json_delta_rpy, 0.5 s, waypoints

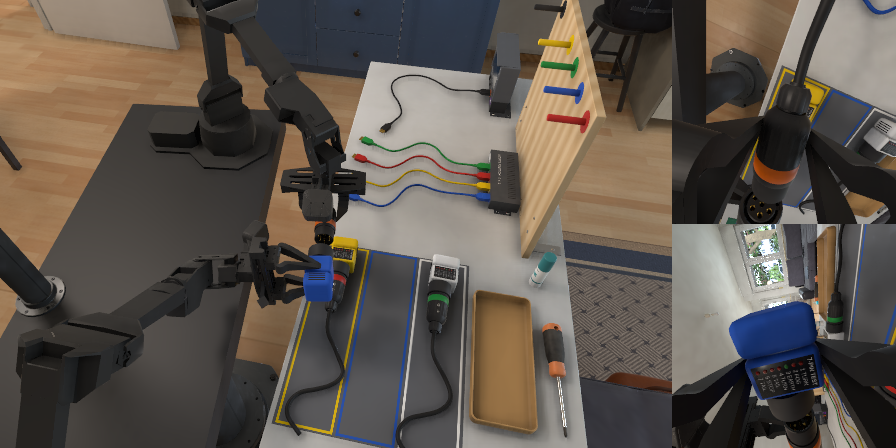R 326 27 152, 100 3 4, 4 -9 -100, 52. L 333 162 148, 3 -6 -100, 100 0 3, 37. Camera 399 -417 847, -5 63 -78, 100 8 0

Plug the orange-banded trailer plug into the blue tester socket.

{"right": {"grip": 0.64}, "left": {"position": {"x": -2.1, "y": -18.4, "z": 0.3}, "rotation": {"roll": -1.0, "pitch": -1.4, "yaw": 0.0}, "grip": 0.42}}
